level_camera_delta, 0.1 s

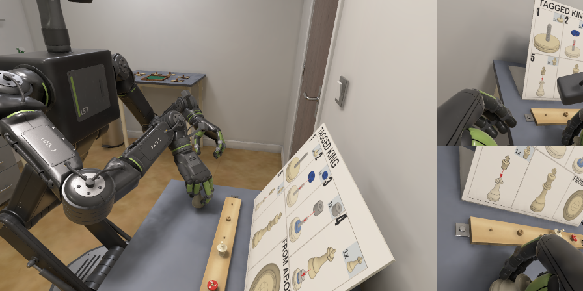R -45 453 611, 0 100 0, 68 0 -73, 24, tips 3 26 122, 24 62 124, 8 69 125, -10 43 56, -22 42 51. L -30 385 760, -9 62 -78, -99 0 11, 42, tips 15 -19 124, 21 -75 125, 4 -75 125, -12 -76 122, -28 -78 109. Base. Camera 481, 1 43 90, 100 -2 0

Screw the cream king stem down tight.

R499500500500500500517t507492501i500512500m499508500r500499502l500499501 L499500501500500500501t500500500i500500500m500501500r500499500l500500500 B500500500
